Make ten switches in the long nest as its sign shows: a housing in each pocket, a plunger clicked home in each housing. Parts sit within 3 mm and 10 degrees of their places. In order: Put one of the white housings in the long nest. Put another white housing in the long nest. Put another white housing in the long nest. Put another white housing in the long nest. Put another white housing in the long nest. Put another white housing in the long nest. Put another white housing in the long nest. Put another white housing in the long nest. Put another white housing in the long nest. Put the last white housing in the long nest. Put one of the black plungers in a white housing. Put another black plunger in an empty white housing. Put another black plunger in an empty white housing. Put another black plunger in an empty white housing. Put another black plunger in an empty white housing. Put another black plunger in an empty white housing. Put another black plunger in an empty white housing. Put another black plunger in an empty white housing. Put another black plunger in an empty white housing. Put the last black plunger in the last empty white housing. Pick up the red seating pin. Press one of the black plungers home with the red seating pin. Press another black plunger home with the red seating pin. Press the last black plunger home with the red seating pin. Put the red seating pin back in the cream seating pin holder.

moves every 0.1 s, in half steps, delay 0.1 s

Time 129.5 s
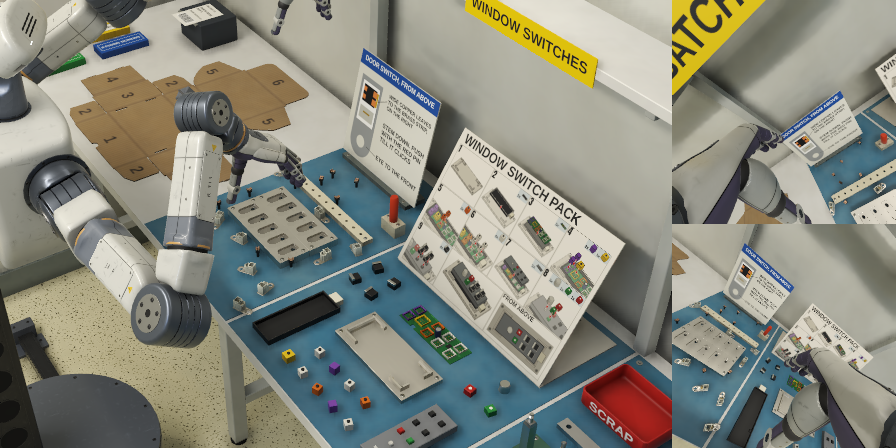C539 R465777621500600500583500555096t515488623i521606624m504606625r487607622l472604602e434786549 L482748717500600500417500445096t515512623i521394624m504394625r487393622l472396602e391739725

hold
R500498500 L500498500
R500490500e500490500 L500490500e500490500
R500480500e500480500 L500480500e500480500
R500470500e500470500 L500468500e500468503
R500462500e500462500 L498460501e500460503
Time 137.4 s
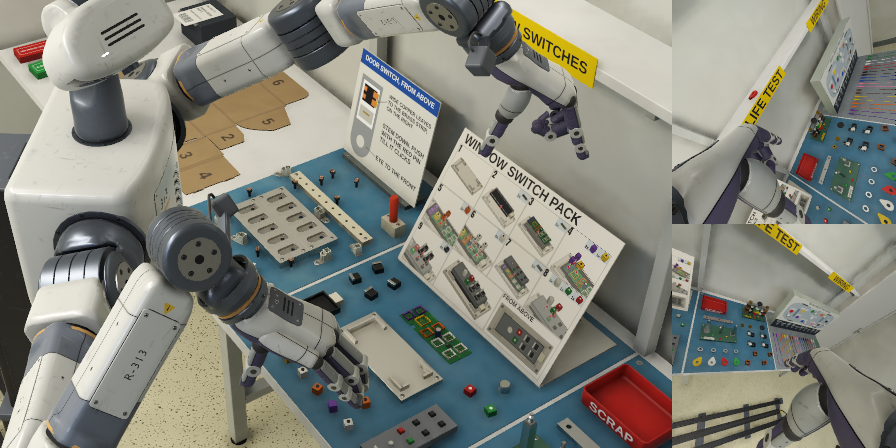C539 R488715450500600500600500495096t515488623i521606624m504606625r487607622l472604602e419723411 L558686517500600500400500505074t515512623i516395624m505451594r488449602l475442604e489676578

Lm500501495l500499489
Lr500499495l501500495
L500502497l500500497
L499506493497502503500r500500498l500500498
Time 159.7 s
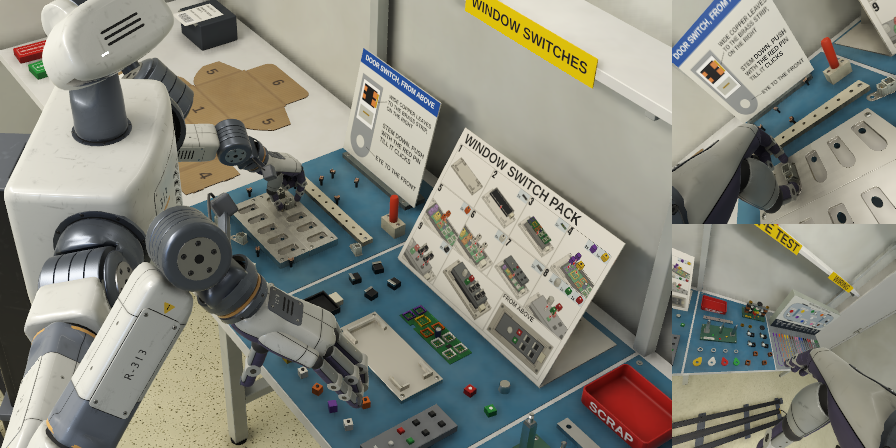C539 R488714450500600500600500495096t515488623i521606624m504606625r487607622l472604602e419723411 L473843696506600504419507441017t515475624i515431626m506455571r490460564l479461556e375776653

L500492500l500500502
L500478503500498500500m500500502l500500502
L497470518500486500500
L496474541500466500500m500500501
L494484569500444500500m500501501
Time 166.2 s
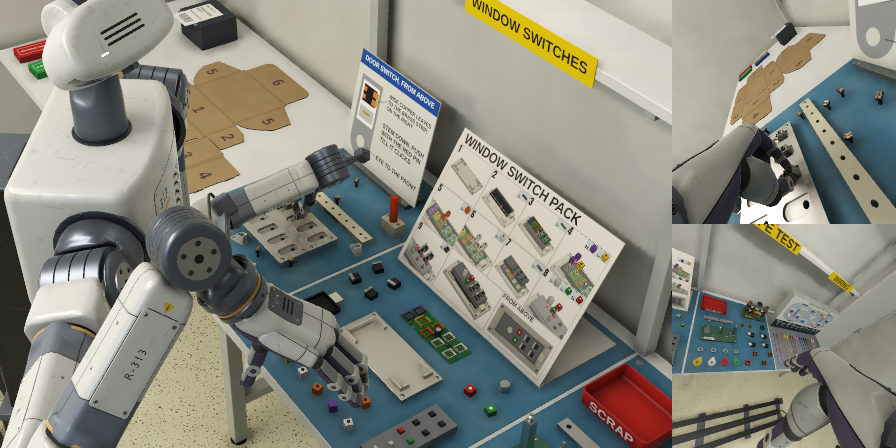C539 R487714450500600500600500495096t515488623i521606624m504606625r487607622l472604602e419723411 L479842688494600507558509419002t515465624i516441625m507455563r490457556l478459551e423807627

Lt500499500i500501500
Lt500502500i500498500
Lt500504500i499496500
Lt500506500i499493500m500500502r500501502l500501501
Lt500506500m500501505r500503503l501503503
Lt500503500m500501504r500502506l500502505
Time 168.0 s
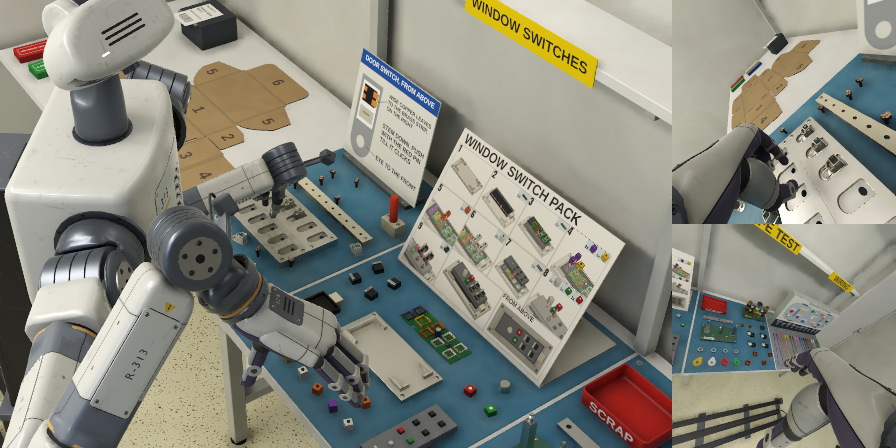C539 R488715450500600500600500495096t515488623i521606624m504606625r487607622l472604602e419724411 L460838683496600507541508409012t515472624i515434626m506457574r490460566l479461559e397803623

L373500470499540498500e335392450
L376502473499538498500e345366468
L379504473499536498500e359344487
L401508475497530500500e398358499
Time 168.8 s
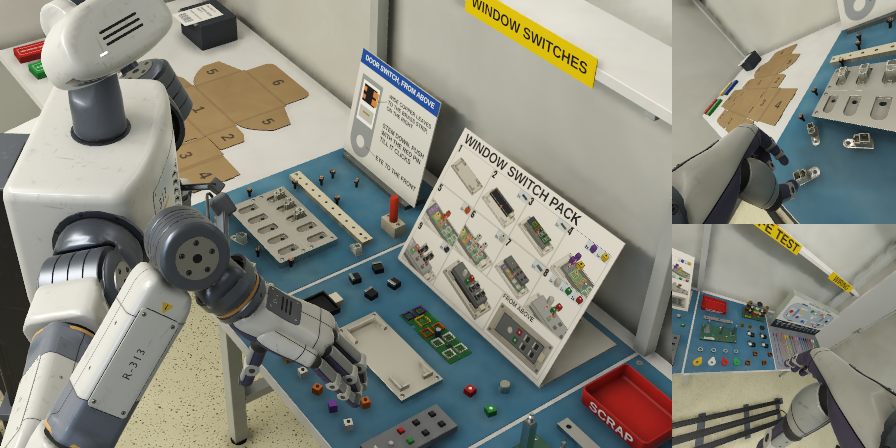C539 R487714450500600500600500495096t515488623i521606624m504606625r487607622l472604602e419724411 L421839673501600506499506400012t515472624i515434626m506457574r490460566l479461560e350762610

hold
hold
hold
hold
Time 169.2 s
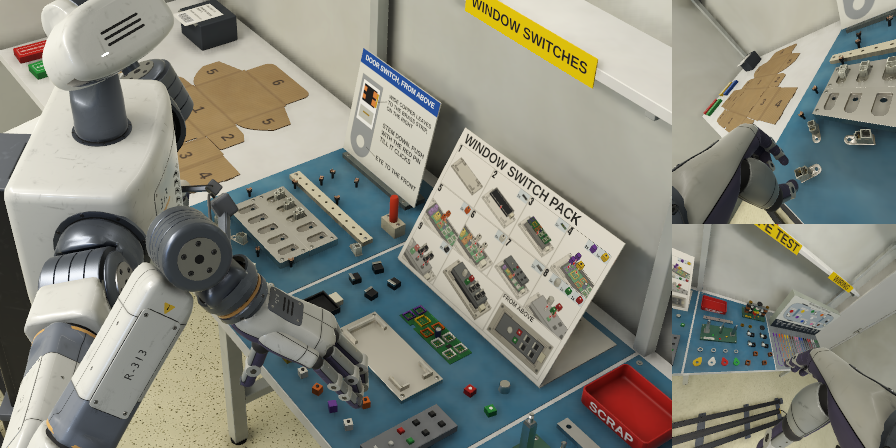C539 R487714450500600500600500495096t515488623i521606624m504606625r487607622l472604602e419723411 L420840673500600506499506400012t515472624i515434626m506457574r490460566l479461560e350762610

L507510499e504506510
L511518501e506510519
L511524501e507510523
L507522502e504506520
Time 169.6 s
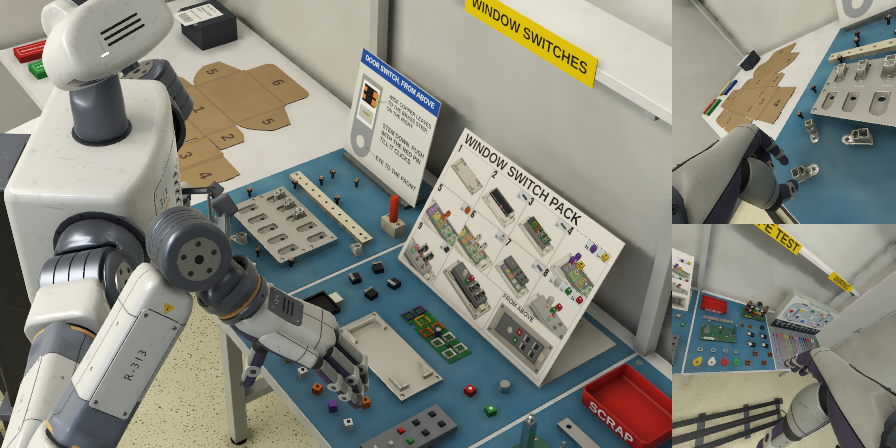C539 R488715450500600500600500495096t515488623i521606624m504606625r487607622l472604602e419723411 L421841672500600506499506400012t515472624i515434626m506457574r490460566l479461560e350763611

L503516500
L503510500
hold
L500502500
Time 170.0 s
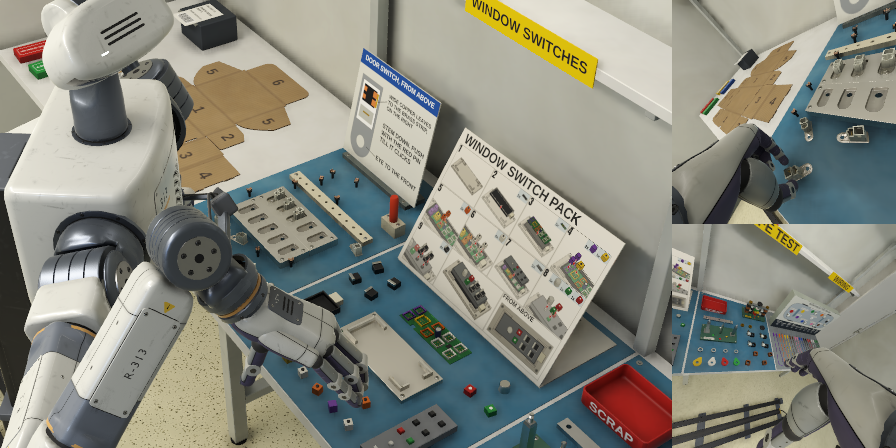C539 R488714450500600500600500495096t515488623i521606624m504606625r487607622l472604602e419724411 L422845673500600506499506400012t515472624i515434626m506457574r490460566l479461560e351764614

hold
hold
Lt500496501i501506500
hold
Lt500496500i501506500
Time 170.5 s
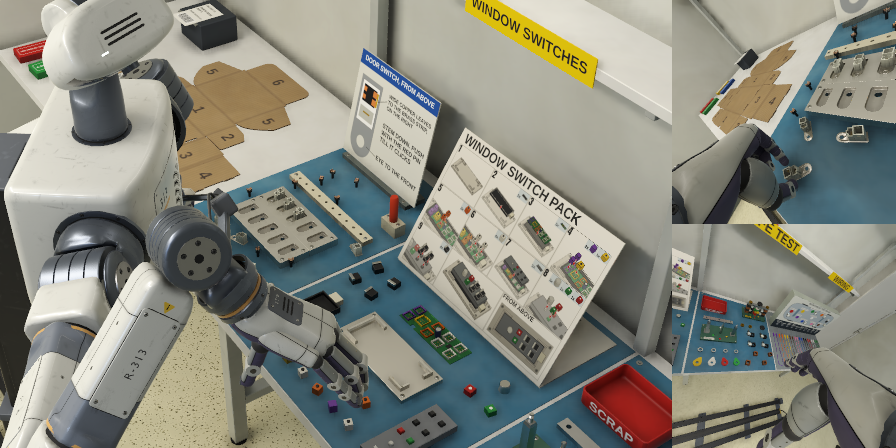C539 R488714450500600500600500495096t515488623i521606624m504606625r487607622l472604602e419724411 L422845673500600506499506400011t515472624i515435626m506457574r490460566l479461560e351765614

Lt500494500i501506500
Lt500494500i500506500
Lt500497500
Lt501496498i501505498r500500499l500500499
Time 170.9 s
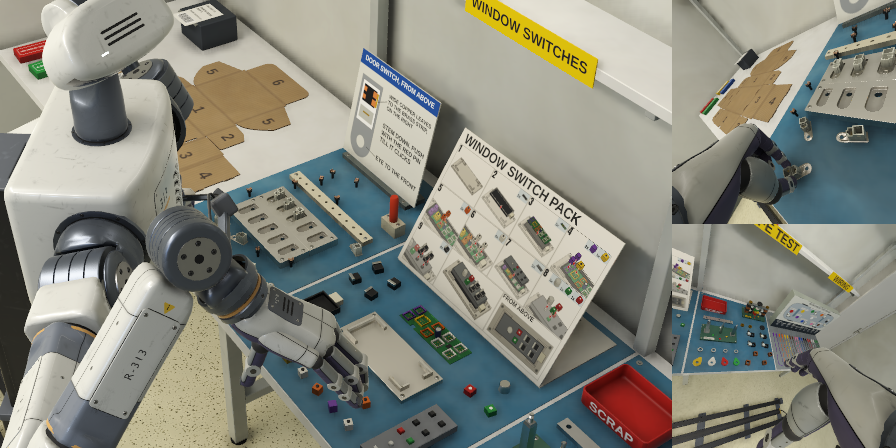C539 R488714450500600500600500495096t515488623i521606624m504606625r487607622l472604602e419723411 L422845673500600506499506400003t515467625i516441626m506457574r490460566l479461560e351764614

Lt501491496i502510496m500500497r500500497l500500497
L503492500500504500500l501500497
L508472501500508500500t501489497i501510497m500500497r500500497
L521458503500524500500m500500497r500500497l501499498e490484495
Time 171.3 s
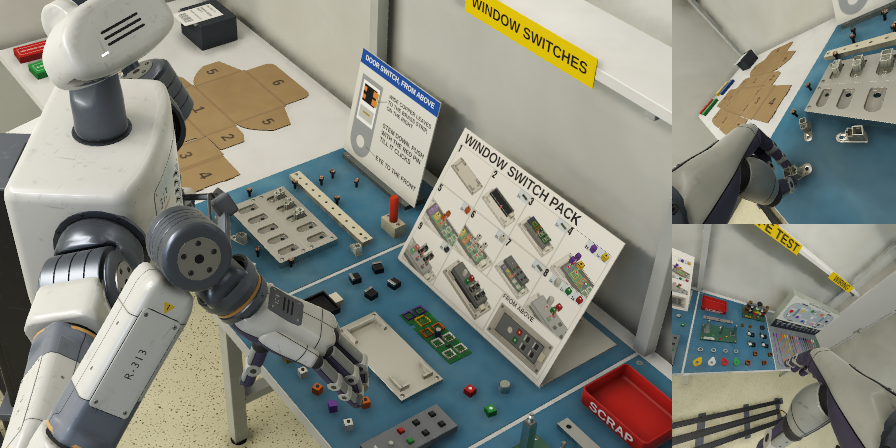C539 R488714450500600500600500495096t515488623i521606624m504606625r487607622l472604602e419724411 L422844673500600506497506400002t515467624i516443626m506457572r490460564l479461557e351764614

L541454504500546500500m500500497r500500497l500500498e494492484
L558466505500566500500m500500497r500500497l500500498e498498494
L573482508500582500500m500500497r500500497l500500498e501498528
L582494508499592498500e507496560
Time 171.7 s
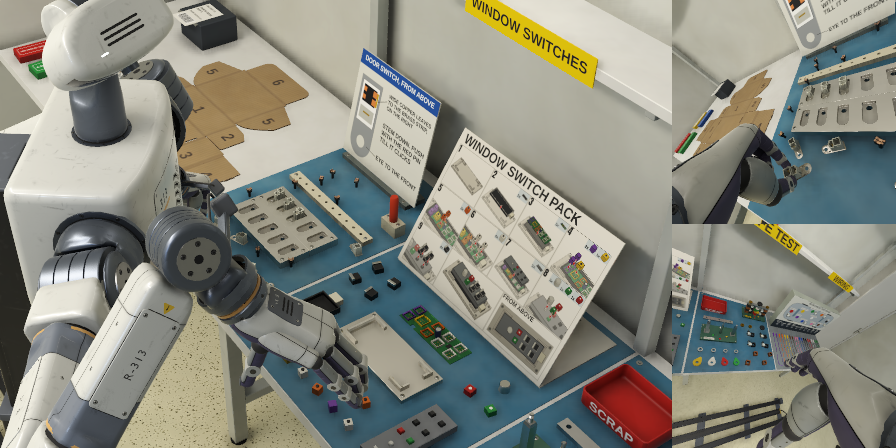C539 R487715449500600500600500495096t515488623i521606624m504606625r487607622l472604602e419723411 L431836674502600505464506407002t515466624i516443626m507456568r490460560l479460555e350762613

L583500510499594498500m500500497r500499497l500499498e513494585
L583500510500594497500e522490605
L583500510500596497500m500500497l500499498e534486624
L583500510499594498500e549480638
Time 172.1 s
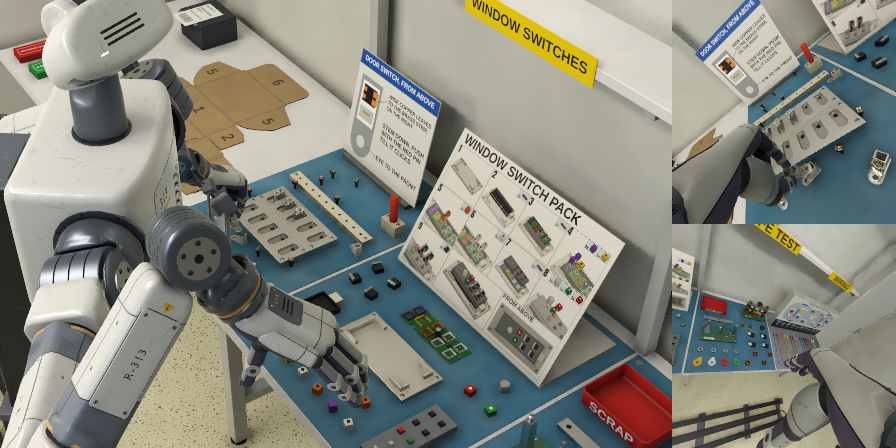C539 R487714450500600500600500495096t515488623i521606624m504606625r487607622l472604602e419724411 L448836676505600503415506447002t515466624i516443626m507456565r490459557l479459553e352761629

L583500510500594500500m500499498r499499499e567476644
L586502510500596500500e584502623
L584502509498596501500e595548582
L586500507497596500500r500498499l500499499e610584553
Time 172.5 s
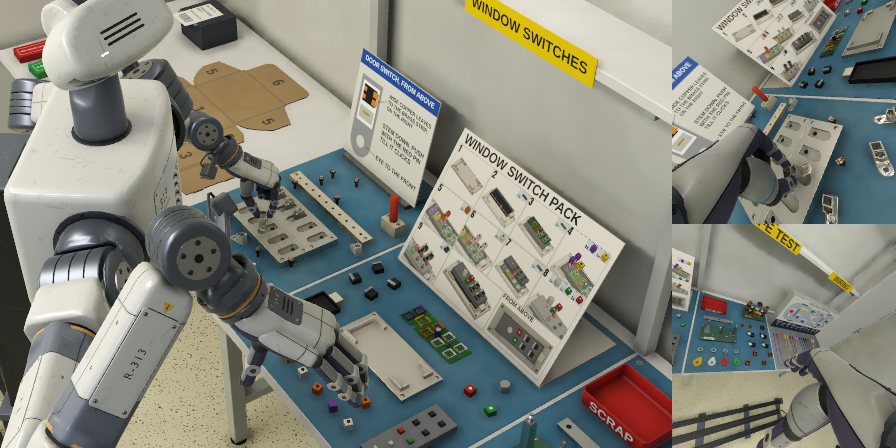C539 R487714450500600500600500495096t515488623i521606624m504606625r487607622l472604602e419723411 L464836678505600499400505508003t515466624i516443626m507455563r490459556l478459552e364758655

L585496506499596498500e624570557
L580498507499590498500
L568504508500576500500
L548510506500556500500
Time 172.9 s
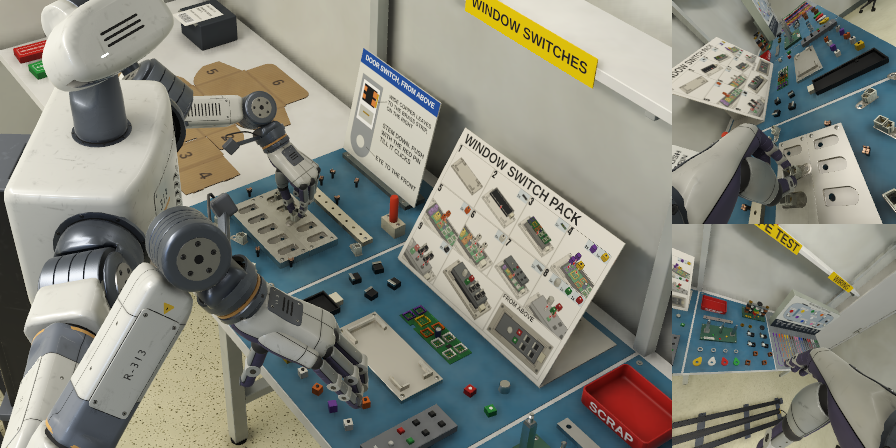C539 R487715450500600500600500495096t515488623i521606624m504606625r487607622l472604602e419723411 L478836679504600495421506560003t515466624i516443626m507455563r490457556l478458551e387771668

L527516503500532500500
L510514499500514500500
hold
hold
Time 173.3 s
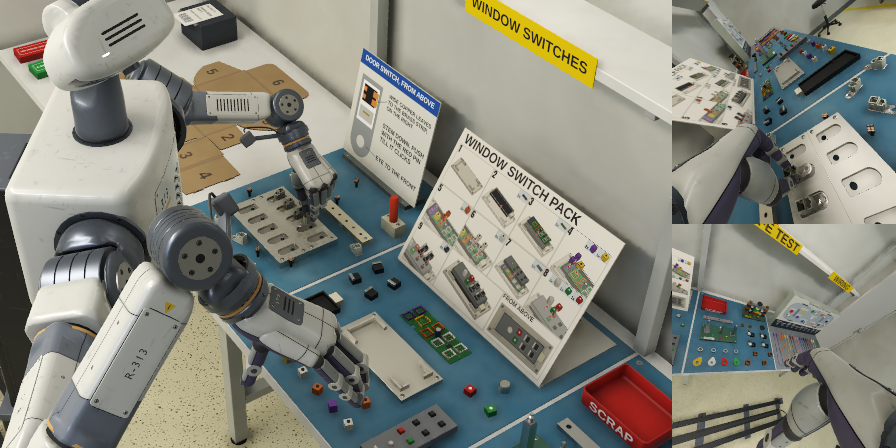C539 R488714450500600500600500495096t515488623i521606624m504606625r487607622l472604602e419723411 L485839680502600494440506580003t515466624i516443626m507455563r490457556l478458551e400771675

hold
hold
L501508502499502498500
L500514500497502497500
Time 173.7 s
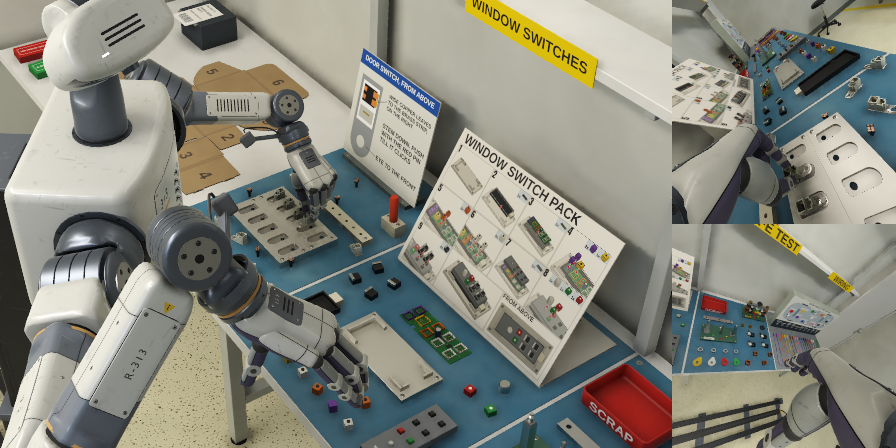C539 R488714450500600500600500495096t515488623i521606624m504606625r487607622l472604602e419723411 L485839680502600494440506580003t515466624i516443626m507455563r490457556l478458551e400771675

L500516500
L500514500
L500512500
L500508500t500491497
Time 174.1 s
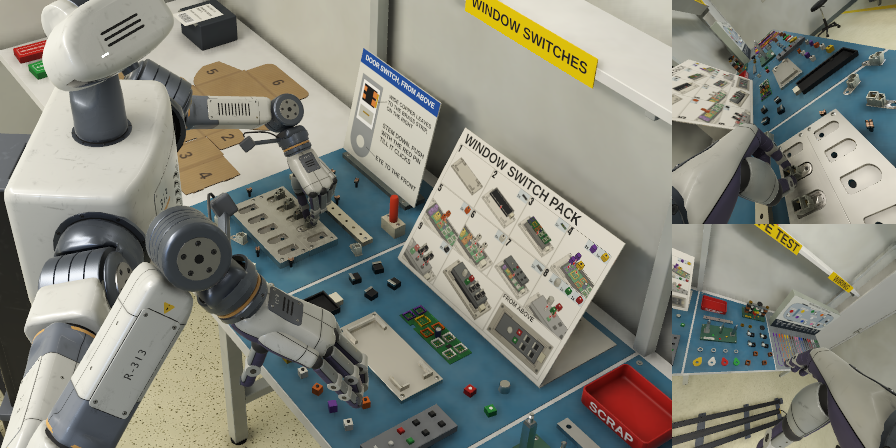C539 R488714450500600500600500495096t515488623i521606624m504606625r487607622l472604602e419723411 L485842680503600493441508580003t515466624i516443626m507455563r490457556l478458551e401773674

hold
hold
hold
Lt501495499i501505498
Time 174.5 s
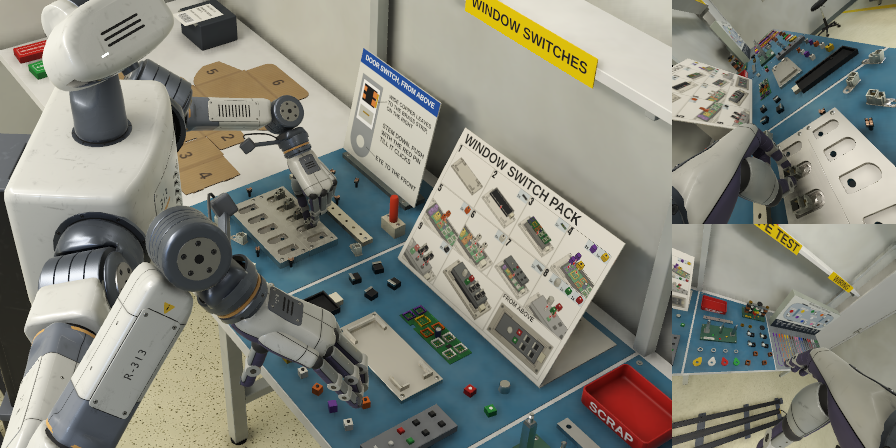C539 R488714450500600500600500495096t515488623i521606624m504606625r487607622l472604602e419723411 L485843680503600493441508580003t515467624i516443626m507455563r490457556l478458551e402773674

Lt501500500i500499500
Lt500502500i500498500
Lt500504500i500496500
Lt500510500i499489500m500500502r500501502l500501501
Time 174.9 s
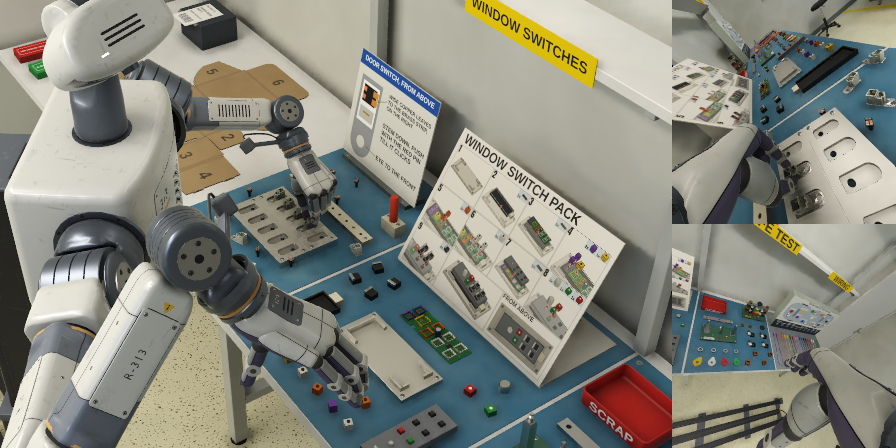C539 R488714450500600500600500495096t515488623i521606624m504606625r487607622l472604602e419723411 L485842680503600493441508580005t515468624i516441626m507455563r490457556l478458551e402773674

Lt500508500m500503504r500504503l501503503
Lt500503500i499494500m500501507r500501505l500501504
Li500499499m500500504r500501504l501502504
Lm500500503r500498505l501501506
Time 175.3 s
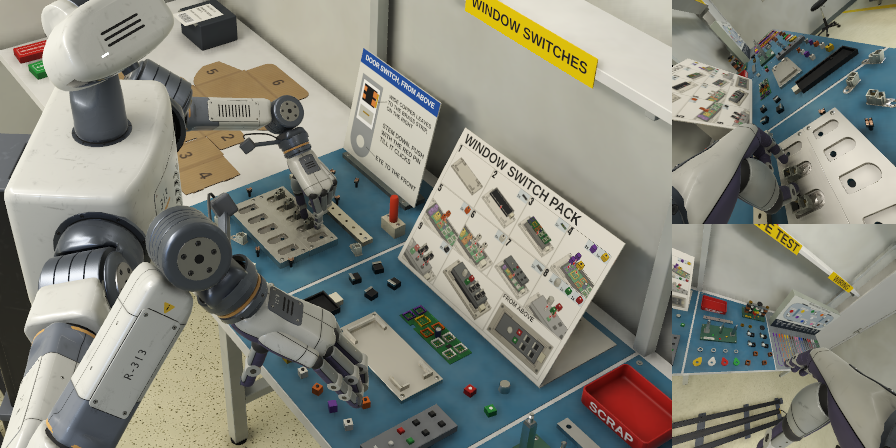C539 R488714450500600500600500495096t515488623i521606624m504606625r487607622l472604602e419723411 L485842680503600493441508580017t515476624i515431626m507457568r490459560l478460554e402773674

Lm500500502r500501505
Lr500501504
Lm500500502
L499492498m500500502r500500501
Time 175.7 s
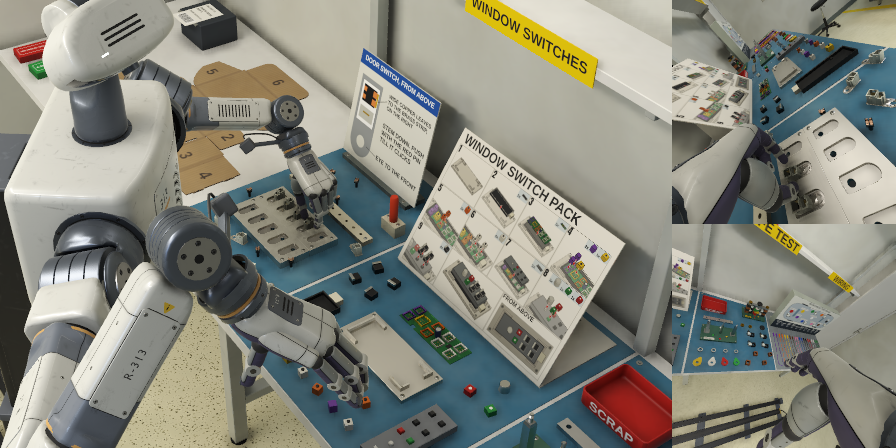C539 R488714450500600500600500495096t515488623i521606624m504606625r487607622l472604602e419723411 L485842680503600493441508580015t515475624i515432625m507457570r490460565l479461559e402773674

L497478497m499500502
L490472485500498500500m499500502
L477476462500492500500
L459488432500486500500m500499502
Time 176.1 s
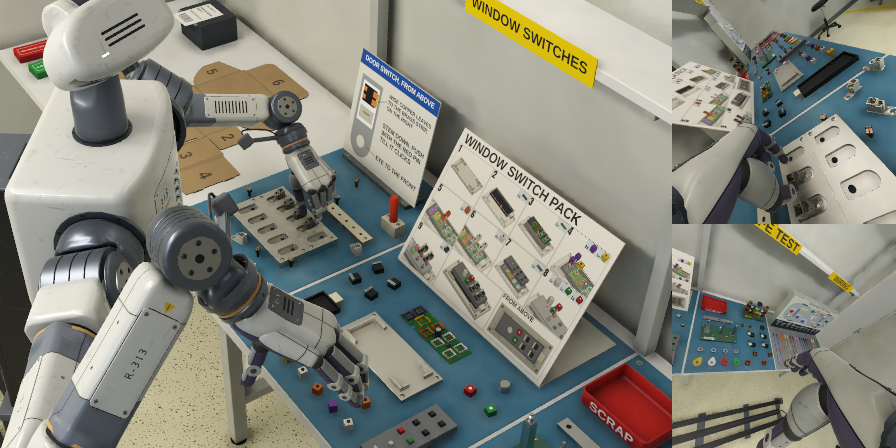C539 R488714450500600500600500495096t515488623i521606624m504606625r487607622l472604602e419723411 L484839678503600493440507580015t515475624i515432625m506457573r490460566l479461559e400772674

L443494404500480500500
L431498388500476500500e395492437
L429498382500474500500
L428500377500474500500e396502399
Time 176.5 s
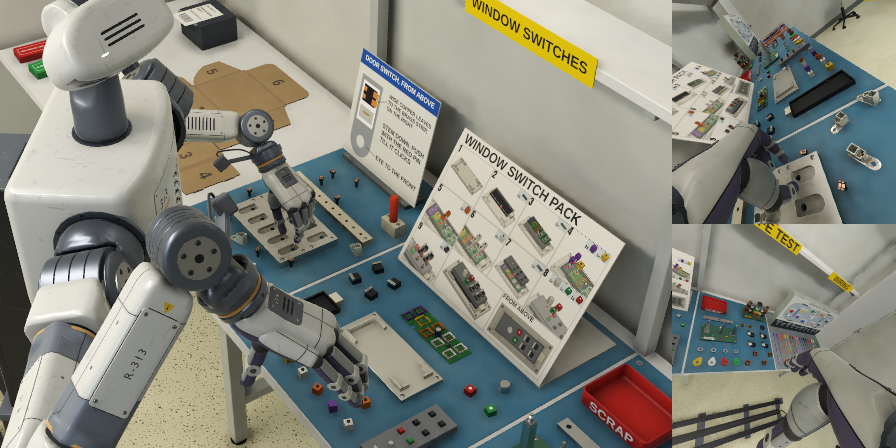C539 R487714450500600500600500495096t515488623i521606624m504606625r487607622l472604602e419723411 L473837659504600494429507570016t515475624i515432625m506456574r490460566l479461559e383771665

L430500380500474500500e405508381
L432502382501476502500e411492386
L434506388501478502500
L445510407500480500500
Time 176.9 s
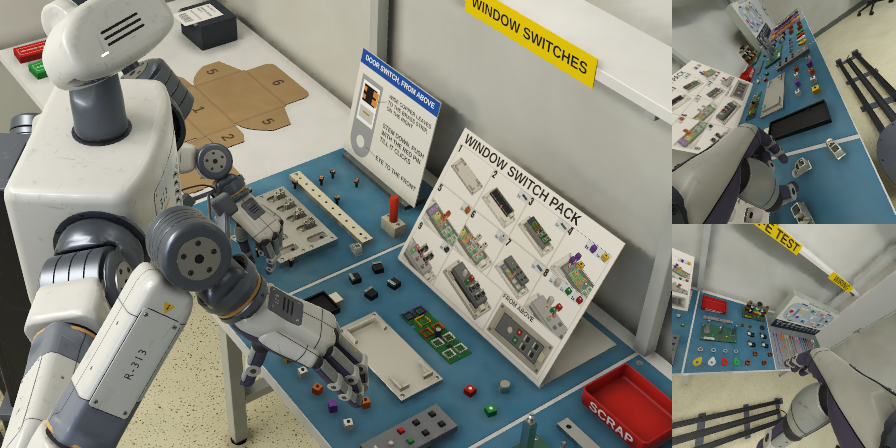C539 R488714450500600500600500495096t515488623i521606624m504606625r487607622l472604602e419723411 L459838635505600496418506557016t515475624i515432625m506456574r490460566l479461559e364770643

L462514435500486500500
L480514462500492500500
L493510485
hold
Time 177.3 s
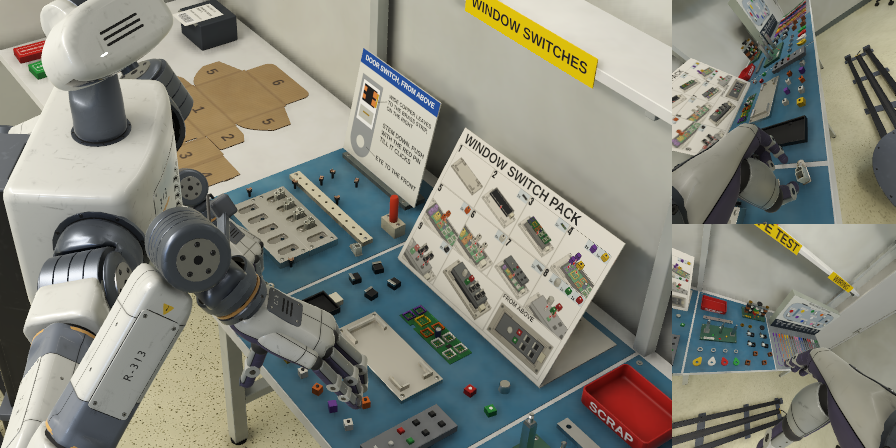C539 R487715449500600500600500495096t515488623i521606624m504606625r487607622l472604602e419724411 L453840623505600497413506549016t515475624i515432625m506456574r490460566l479461559e355767627

hold
hold
L498508494t500502500i500498500
L495518491
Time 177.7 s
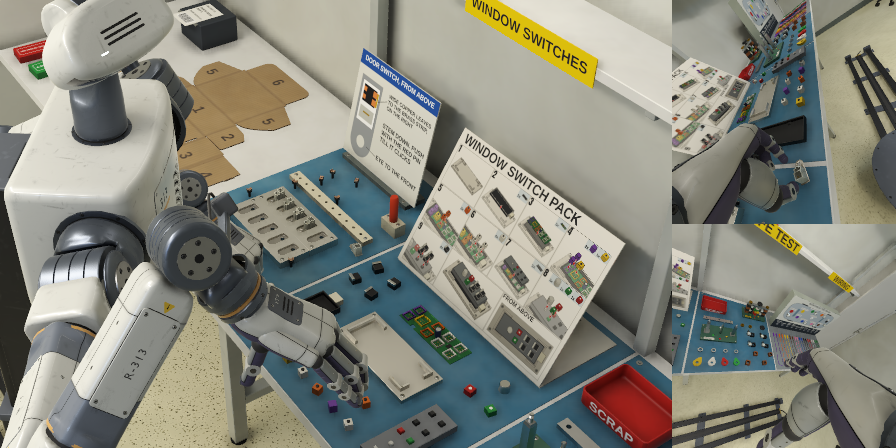C539 R488714450500600500600500495096t515488623i521606624m504606625r487607622l472604602e419724411 L453840623505600497413506549016t515475624i515432625m506456574r490460566l479461559e355767627

L495524491
L497522497
L500516500
L500510500
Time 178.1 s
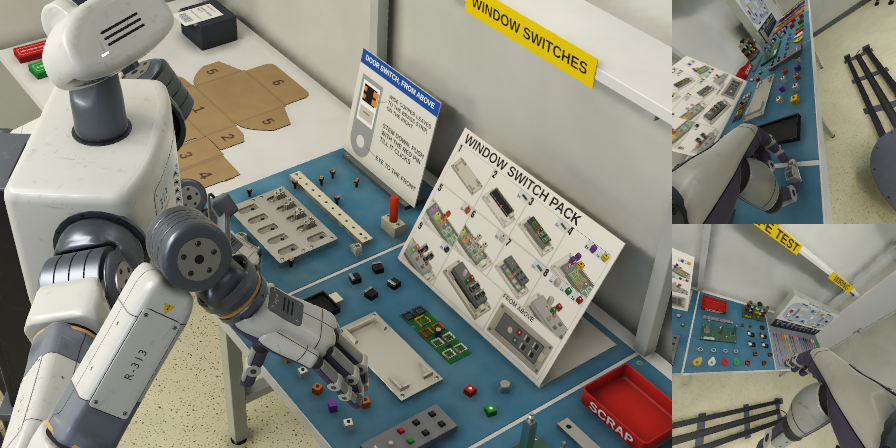C539 R488715450500600500600500495096t515488623i521606624m504606625r487607622l472604602e419724411 L452845622505600497413506550019t515476625i515430625m506456574r490460566l479461559e355768626

L500506500
hold
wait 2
Lt500494500i499504500
hold
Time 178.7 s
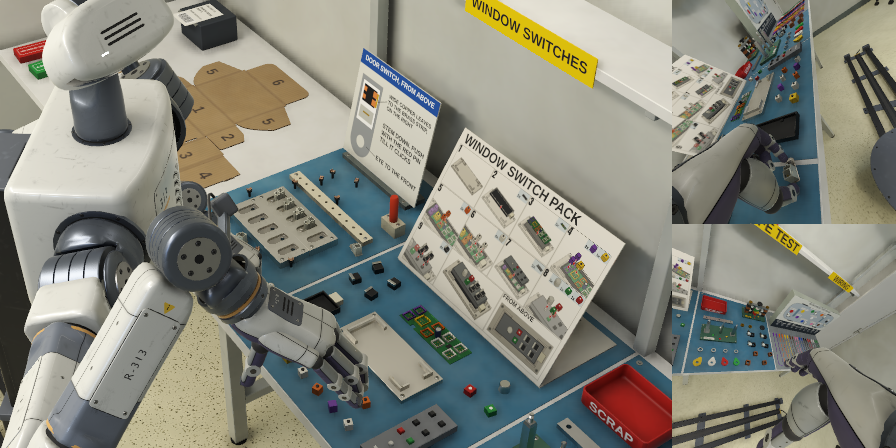C539 R488715450500600500600500495096t515488623i521606624m504606625r487607622l472604602e419724411 L452846622505600497413506550019t515477625i515430625m506456574r490460566l479461559e356769626

Li500504500
Lt500495500i500505500
Lt500496500
Lt500496500i500505500
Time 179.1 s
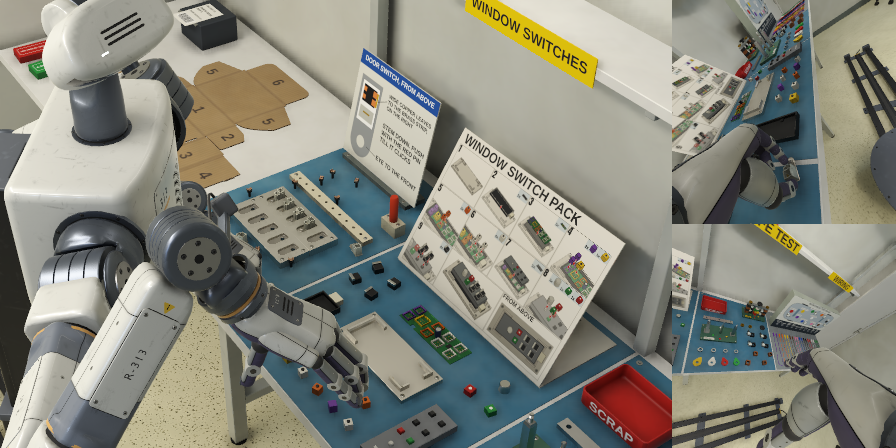C539 R488714450500600500600500495096t515488623i521606624m504606625r487607622l472604602e419724411 L452846622505600497413506550010t515470625i515434625m506456574r490460566l479461559e356769626

Lt500498499i500502499
Lt501494498i501506498m500500498r500500498l500499499
L501490502500504500500m500500497r500500497l500500497
L507470508500510500500
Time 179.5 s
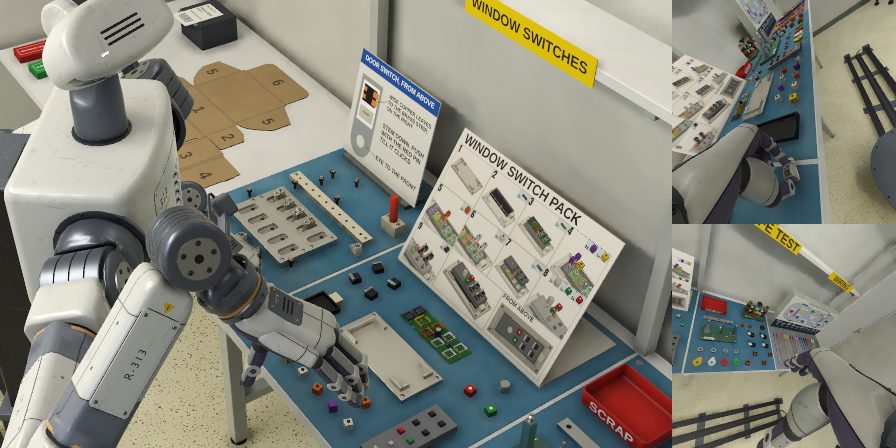C539 R488714450500600500600500495096t515488623i521606624m504606625r487607622l472604602e419724411 L452846622505600497413506550008t515469624i515436625m506456574r490460565l479461559e356769626

L518452524500526500500m500500497r500500497l500500497e518502551
L534446545500550500500m500500497r500500497e547526576
L552456563497572500500m500500497l501499498e586540614
L563476578498588501500e623530653
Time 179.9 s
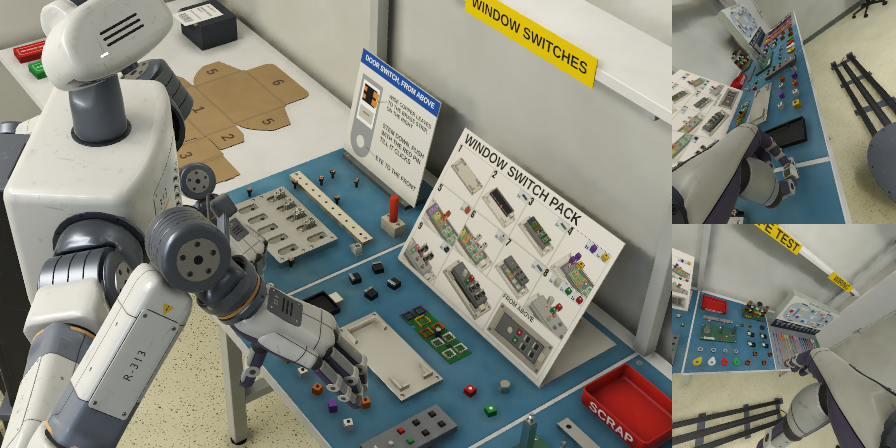C539 R487715449500600500600500495096t515488623i521606624m504606625r487607622l472604602e419724411 L454839625505600497420506560008t515468624i515436625m506456571r490460562l479461556e359770635

L568492584498596501500m500500497r500499499l500499499e649512662
L571500587500600500500
L571500584499598498500
L568500581500598500500
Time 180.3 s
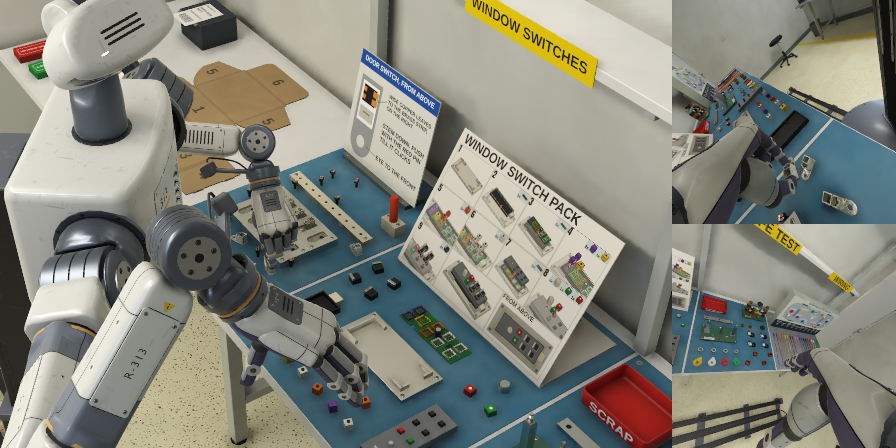C539 R488714450500600500600500495096t515488623i521606624m504606625r487607622l472604602e419723411 L467835642501600493477507597008t515468624i515436625m506456567r490459560l478460554e386773665

L567498580500596500500
L565498581500594500500
L560502575500588500500e641474525
L558510569500582500500e630474512
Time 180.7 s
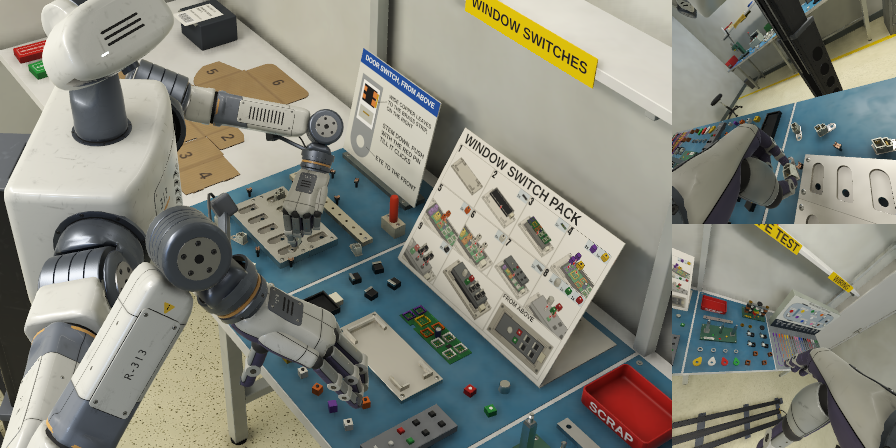C539 R488714450500600500600500495096t515488623i521606624m504606625r487607622l472604602e419723411 L479835656497600493534507594008t515468624i515436625m506456566r490459560l478460554e418768680

L548518559501568502500e606480500
L532524536500546500500e569494493
L516522518502524499500e536504493
L504514505
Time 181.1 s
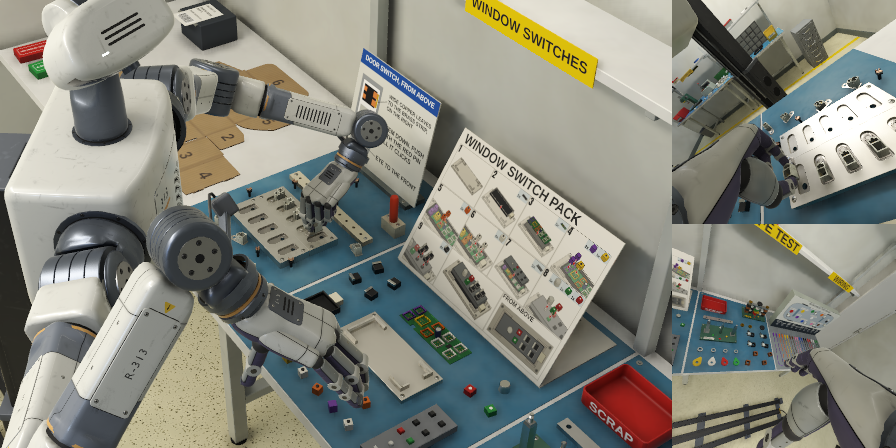C539 R488715450500600500600500495096t515488623i521606624m504606625r487607622l472604602e419723411 L489838670494600495578508562008t515468624i515436625m506456566r490459560l478460554e439765682

L500506500502502499500
L499502498
hold
L502500499
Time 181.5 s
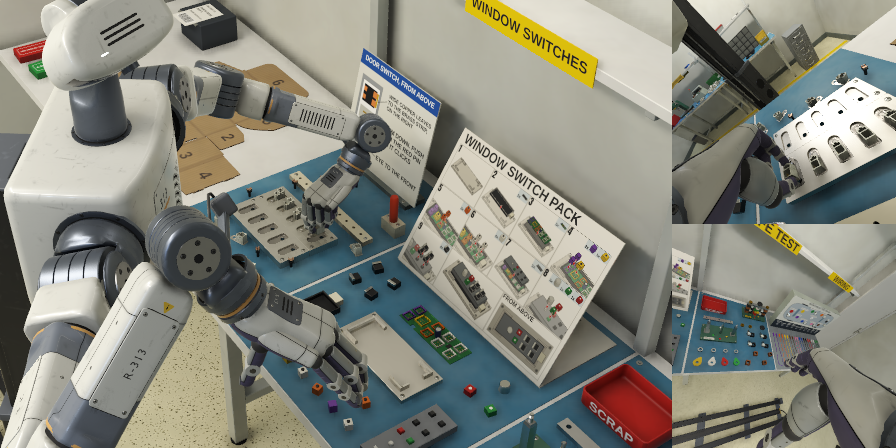C539 R487714450500600500600500495096t515488623i521606624m504606625r487607622l472604602e419723411 L490840671494600496580507559008t515468624i515436625m506456566r490459560l478460554e441765681

L503504500
L503510500500502497500
L500514500499504496500
L500516500
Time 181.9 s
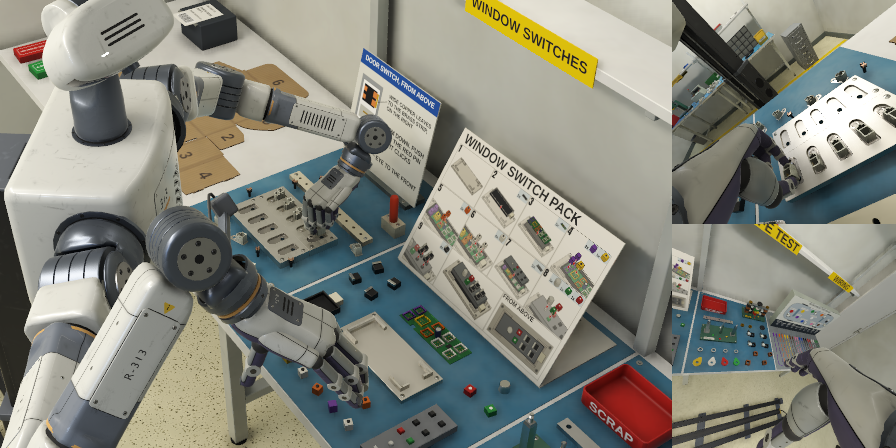C539 R488715450500600500600500495096t515488623i521606624m504606625r487607622l472604602e419723411 L490840671495600496580507559008t515468624i515436625m506456566r490459560l478460554e441766681

L500512500
L502508499
L500504500502500499500
hold
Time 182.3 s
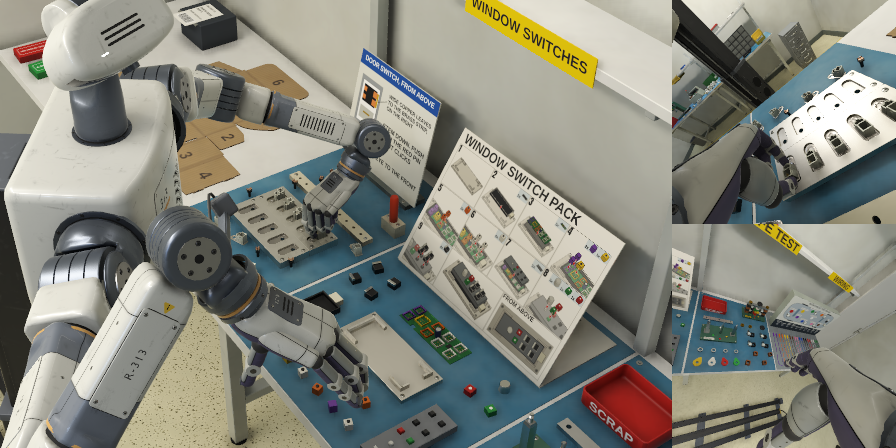C539 R488714450500600500600500495096t515488623i521606624m504606625r487607622l472604602e419723411 L490843671496600496581506558007t515468624i515436625m506456566r490459560l478460554e441767680

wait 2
Lt500495499r500499499
Lt500498500i500502500
Lt500501500i500499500r500501500
Lt500503500i500497500r500501501
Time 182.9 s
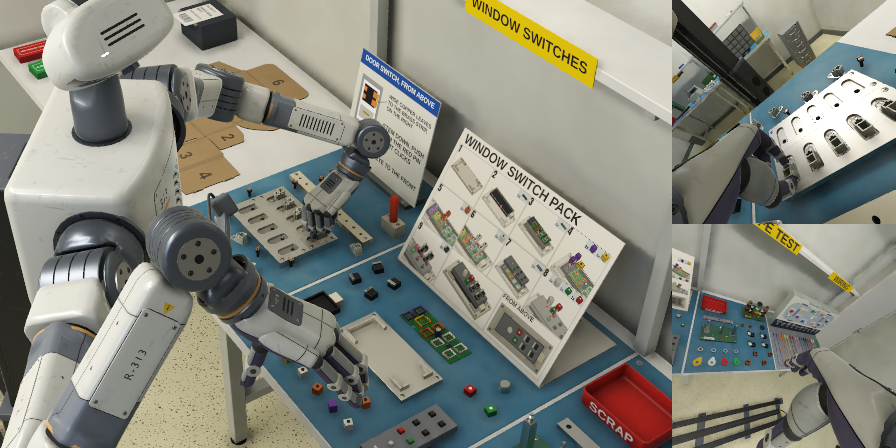C539 R488715450500600500600500495096t515488623i521606624m504606625r487607622l472604602e419723411 L490843671496600496581505558008t515468624i515436625m506456566r490458559l478460554e441767680

Lt500505500i500496500
Lt500505500i500496500
Li500498500
Lt500504500
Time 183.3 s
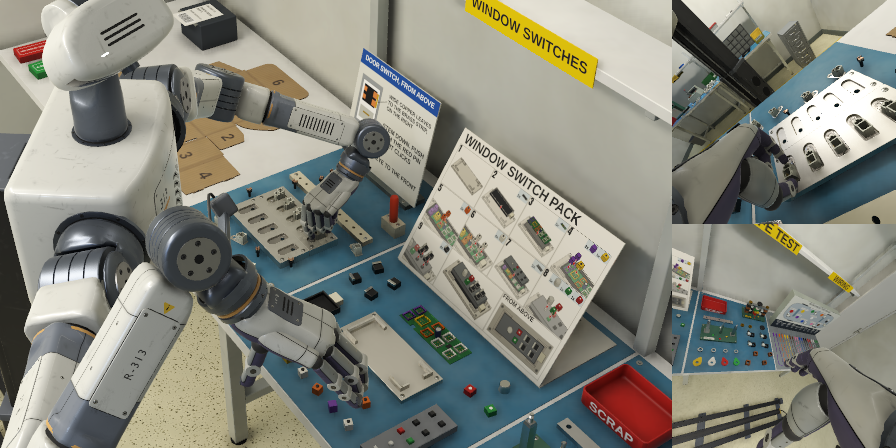C539 R487715450500600500600500495096t515488623i521606624m504606625r487607622l472604602e419723411 L490843671496600496581505558013t515471624i515432625m506456566r490459560l478460554e441767680

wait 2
Lt501502500
hold
L500498500
L500486500
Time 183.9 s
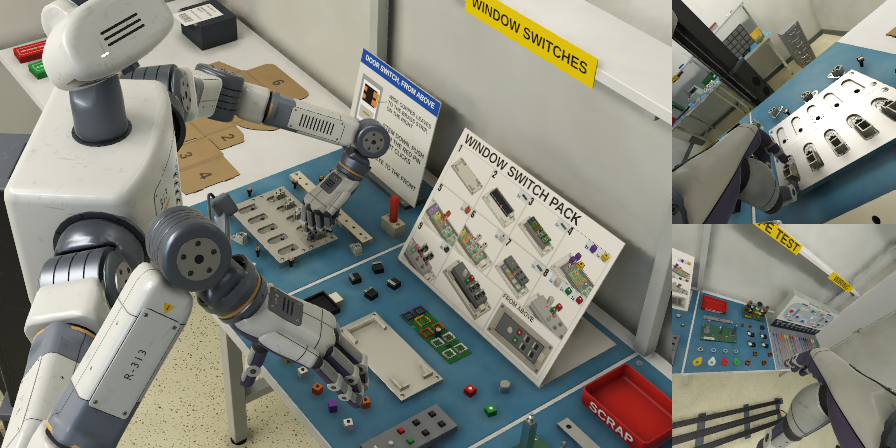C539 R487715450500600500600500495096t515488623i521606624m504606625r487607622l472604602e419723411 L490843671496600496581505558017t515475624i515431625m506456566r490459560l478460554e441767680

L500470500m500500501r500500501l500500501
L491462487500496500500t500501500m500500504r500500502l500501502
L478468469500490500500i500499500m500500506r500501504l501502503
L457480442498484501500m500500502r500501504l501502503
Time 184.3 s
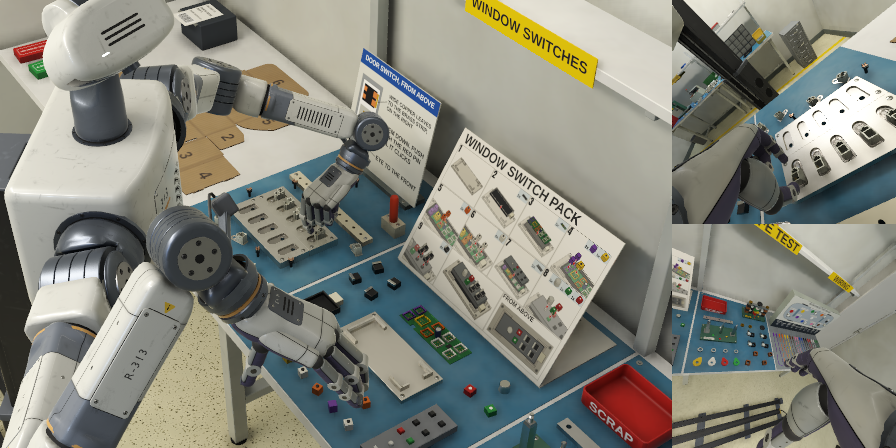C539 R488715450500600500600500495096t515488623i521606624m504606625r487607622l472604602e419723411 L489838669497600497580505559018t516476624i515431625m506456569r490459561l478460555e439764682

L441492417498478501500m500500502r500500502
L428498399500472503500m500500502r500500502l500500502
L424500391501470502500
L427506394498470501500m500500502
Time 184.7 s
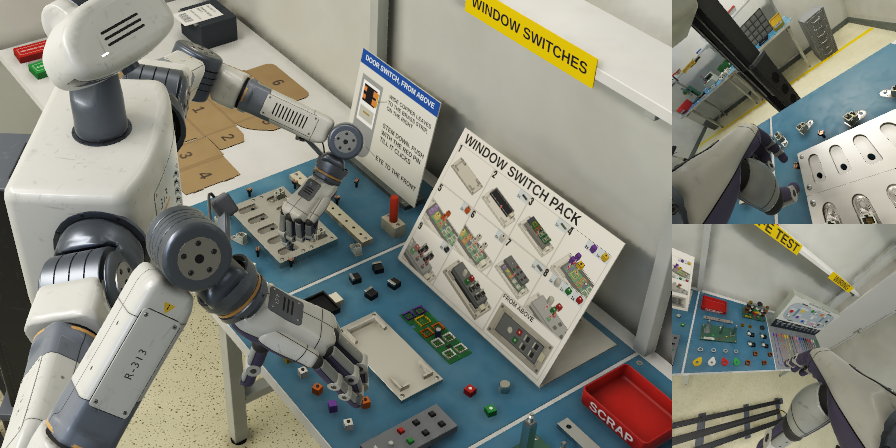C539 R488714450500600500600500495096t515488623i521606624m504606625r487607622l472604602e419723411 L480836655496600496572505569019t516476624i515430625m506456571r491460564l479462558e430758686

L429512397498472501500m500500502
L447518421498478501500
L465522448497484500500
L483518475
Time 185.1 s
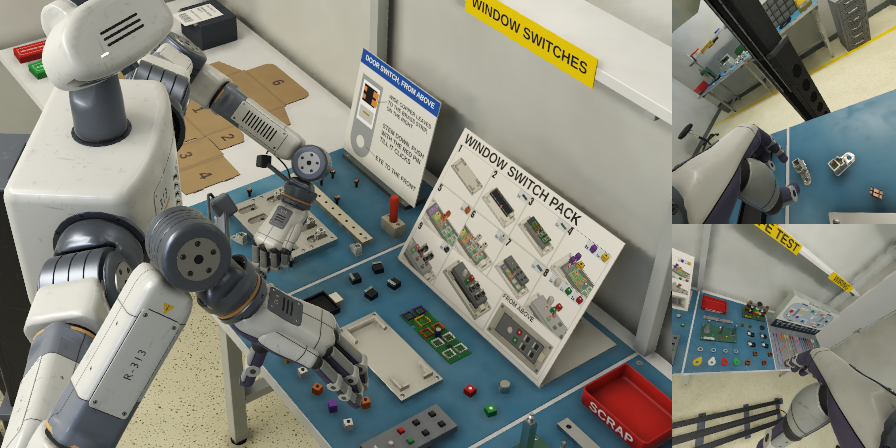C539 R487714450500600500600500495096t515488623i521606624m504606625r487607622l472604602e419723411 L466838636496600496558505581019t516476624i515430625m506457574r491460565l479461559e422755687

L492510491
L499502498500500500500
L500500500
hold
L500504503
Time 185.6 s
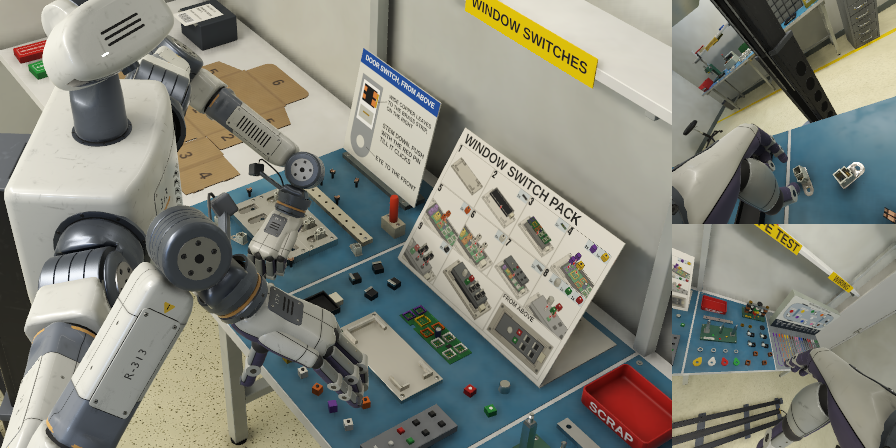C539 R488714450500600500600500495096t515488623i521606624m504606625r487607622l472604602e419723411 L464840632496600495555506583019t516476624i515430625m506457574r491460565l479461559e420756687

L494512505
L491520508
L492524507
L495522504
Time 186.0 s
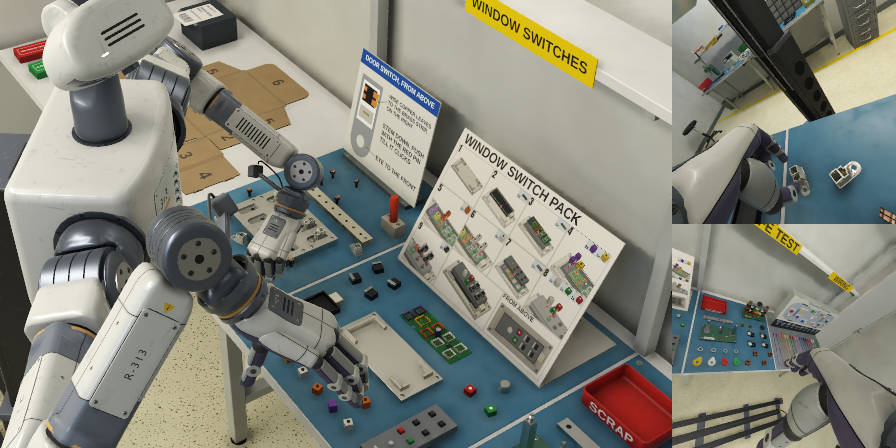C539 R488715450500600500600500495096t515488623i521606624m504606625r487607622l472604602e419723411 L463842633496600495555506583019t516476624i515430625m506457574r491460565l479461559e420757686

L497514500
L500508500
hold
hold
